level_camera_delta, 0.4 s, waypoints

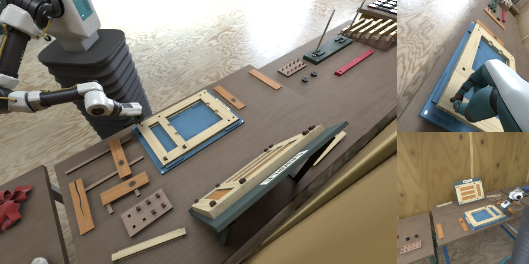R -320 668 602, 4 100 3, 81 -5 58, 2, tips 15 34 124, 16 57 126, 7 45 63, -10 42 56, -22 42 51. Base. Camera 1560, -5 79 61, 100 6 0

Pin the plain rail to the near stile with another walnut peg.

R502502499500501500498t501513496i502487495m500499500r500500500l501499501 B500500500
